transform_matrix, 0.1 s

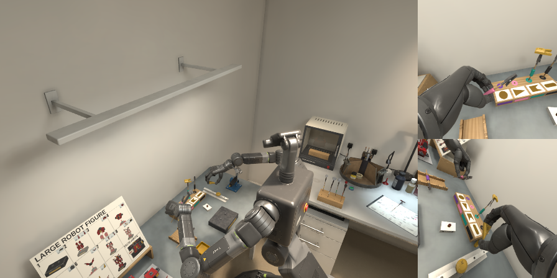R 506 -165 903, 24 24 -94, 65 68 34, 42, tips 15 17 124, 24 74 125, 6 75 125, -10 41 59, -21 40 53. L 542 139 890, 16 -52 -84, -99 -14 -10, 8, tips 15 -35 125, 24 -58 126, 6 -59 125, -10 -41 59, -21 -40 53. Base. Camera -230 941 1961, 50 -72 -48, -82 -57 0
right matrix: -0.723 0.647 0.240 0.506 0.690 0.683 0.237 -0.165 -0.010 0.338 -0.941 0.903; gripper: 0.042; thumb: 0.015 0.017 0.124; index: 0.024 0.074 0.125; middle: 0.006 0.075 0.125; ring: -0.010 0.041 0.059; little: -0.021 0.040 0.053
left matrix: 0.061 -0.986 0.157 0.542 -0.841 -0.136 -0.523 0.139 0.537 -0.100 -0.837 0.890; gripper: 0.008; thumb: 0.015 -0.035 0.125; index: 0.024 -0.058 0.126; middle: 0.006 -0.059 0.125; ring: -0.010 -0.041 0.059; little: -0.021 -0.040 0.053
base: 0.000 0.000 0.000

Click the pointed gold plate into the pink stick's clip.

right matrix: -0.657 0.700 0.279 0.514 0.754 0.612 0.241 -0.150 -0.002 0.368 -0.930 0.922; gripper: 0.027; thumb: 0.015 0.024 0.123; index: 0.023 0.072 0.125; middle: 0.006 0.072 0.125; little: -0.021 0.040 0.054
left matrix: 0.064 -0.981 0.181 0.553 -0.735 -0.170 -0.657 0.123 0.676 -0.091 -0.732 0.901; gripper: 0.000; thumb: 0.015 -0.043 0.122; index: 0.024 -0.054 0.124; middle: 0.006 -0.056 0.124; little: -0.021 -0.040 0.054
